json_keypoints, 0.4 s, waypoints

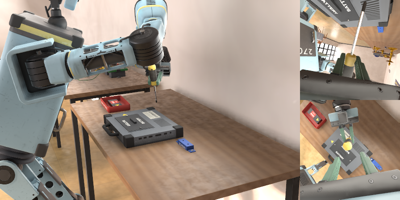R 463 21 355, 8 34 -94, 93 -36 -5, 52. L 477 87 213, -39 -83 -40, 91 -42 -2, 26. Base. Camera 172 -1446 584, 18 94 -28, 98 -20 -5
{"right": {"points": [453.9, -19.6, 467.3, 429.3, 34.0, 356.8, 496.7, 8.0, 352.9]}, "left": {"points": [524.4, 186.5, 260.7, 498.1, 77.1, 212.8, 456.2, 96.5, 213.7]}, "base": [0.0, 0.0, 0.000]}

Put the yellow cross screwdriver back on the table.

{"right": {"points": [453.4, -21.1, 480.0, 428.9, 32.1, 369.2, 496.3, 6.1, 365.4]}, "left": {"points": [549.3, 274.5, 244.0, 506.9, 186.4, 173.7, 490.6, 197.8, 172.1]}}
